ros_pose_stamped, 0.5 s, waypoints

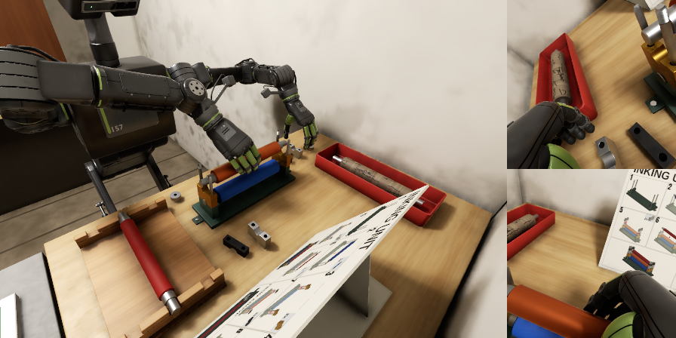R 455 176 939, 1 44 -90, 100 -1 1, 29, tips 14 24 124, 21 69 126, 3 67 125, -13 66 121, -28 68 109. L 405 444 880, -1 0 -100, -100 -7 1, 74, tips 15 -2 124, 21 -91 125, 4 -91 125, -13 -92 122, -27 -92 108. Base. Camera 867 -193 1321, -59 55 -60, 67 75 3
right_pose: {position: {x: 0.4551, y: 0.1763, z: 0.9395}, orientation: {x: -0.691, y: -0.687, z: -0.162, w: 0.156}}
right_gripper: {position: 0.0288}
right_thumb: {thumb_x: 0.0139, thumb_y: 0.0241, thumb_z: 0.1242}
right_index: {index_x: 0.0209, index_y: 0.0685, index_z: 0.1255}
right_middle: {middle_x: 0.0034, middle_y: 0.0673, middle_z: 0.1254}
right_ring: {ring_x: -0.0128, ring_y: 0.0658, ring_z: 0.1214}
right_little: {little_x: -0.0276, little_y: 0.0678, little_z: 0.1091}
left_pose: {position: {x: 0.4052, y: 0.4439, z: 0.8798}, orientation: {x: 0.730, y: -0.684, z: -0.005, w: 0.005}}
left_gripper: {position: 0.0744}
left_thumb: {thumb_x: 0.0150, thumb_y: -0.0019, thumb_z: 0.1244}
left_index: {index_x: 0.0213, index_y: -0.0913, index_z: 0.1255}
left_middle: {middle_x: 0.0036, middle_y: -0.0913, middle_z: 0.1253}
left_ring: {ring_x: -0.0129, ring_y: -0.0920, ring_z: 0.1218}
left_little: {little_x: -0.0273, little_y: -0.0922, little_z: 0.1081}
base: {forward: 0.0000, left: 0.0000, turn_left: 0.000}

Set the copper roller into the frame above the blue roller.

right_pose: {position: {x: 0.4554, y: 0.1761, z: 0.9181}, orientation: {x: -0.689, y: -0.691, z: -0.158, w: 0.150}}
right_gripper: {position: 0.0137}
right_thumb: {thumb_x: 0.0151, thumb_y: 0.0526, thumb_z: 0.1150}
right_index: {index_x: 0.0201, index_y: 0.0528, index_z: 0.1209}
right_middle: {middle_x: 0.0040, middle_y: 0.0604, middle_z: 0.1229}
right_ring: {ring_x: -0.0122, ring_y: 0.0619, ring_z: 0.1202}
right_little: {little_x: -0.0274, little_y: 0.0661, little_z: 0.1094}
left_pose: {position: {x: 0.4050, y: 0.4442, z: 0.8797}, orientation: {x: 0.730, y: -0.684, z: -0.005, w: 0.005}}
left_gripper: {position: 0.0748}
left_thumb: {thumb_x: 0.0149, thumb_y: -0.0022, thumb_z: 0.1244}
left_index: {index_x: 0.0212, index_y: -0.0907, index_z: 0.1254}
left_middle: {middle_x: 0.0036, middle_y: -0.0909, middle_z: 0.1253}
left_ring: {ring_x: -0.0128, ring_y: -0.0916, ring_z: 0.1218}
left_little: {little_x: -0.0277, little_y: -0.0932, little_z: 0.1081}
